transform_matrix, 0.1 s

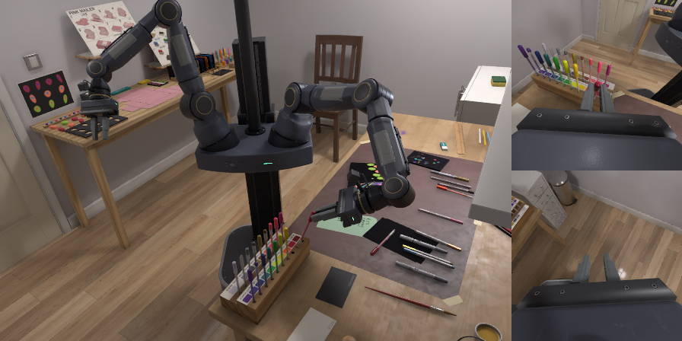R 313 -480 347, 60 2 -80, 3 -100 0, 24. L 569 214 185, -16 -89 -43, -98 18 0, 10. Base. Camera 1366 161 820, -85 -11 -51, -7 99 -10
right matrix: 0.796 0.033 0.605 0.313 0.025 -0.999 0.021 -0.480 0.605 -0.002 -0.796 0.347; gripper: 0.024
left matrix: -0.080 -0.984 -0.162 0.569 -0.426 0.180 -0.887 0.214 0.901 -0.002 -0.433 0.185; gripper: 0.010
base: 0.000 0.000 0.000

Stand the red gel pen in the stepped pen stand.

right matrix: 0.796 0.033 0.604 0.313 0.024 -0.999 0.022 -0.480 0.604 -0.003 -0.797 0.347
left matrix: -0.088 -0.984 -0.158 0.568 -0.464 0.181 -0.867 0.209 0.881 -0.003 -0.473 0.183; gripper: 0.000
